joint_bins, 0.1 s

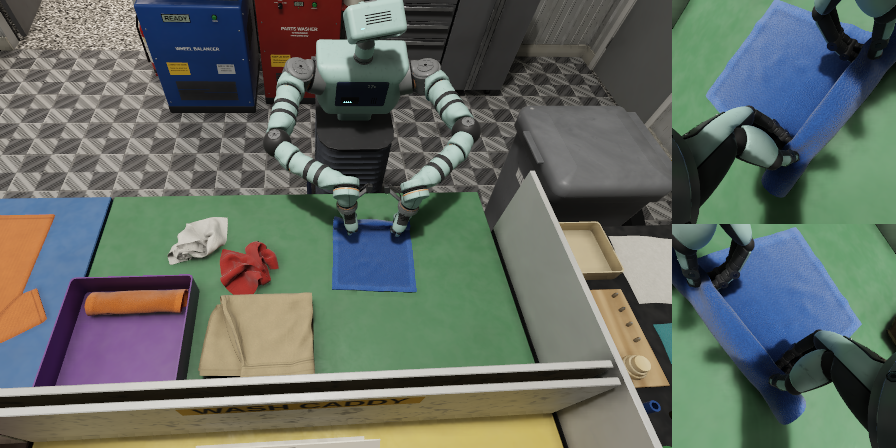R joints 89 35 -64 70 111 -102 79, 587 -62 843, -53 3 -85, 84 12 -52, 6, tips 13 30 105, 18 49 105, 3 47 105. L joints 99 40 -83 69 121 -87 64, 593 88 841, -53 3 -85, -83 20 52, 7, tips 12 -30 105, 18 -49 105, 3 -50 105. Torso joints 162. Base. Camera 1370 -212 1953, -58 7 -81, 6 100 5

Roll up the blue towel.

129 123 129 116 134 124 121 13 128 128 128 128 128 128 128 128 128 128 123 129 116 135 121 125 11 128 128 128 128 128 128 128 128 128 128 128 128 128
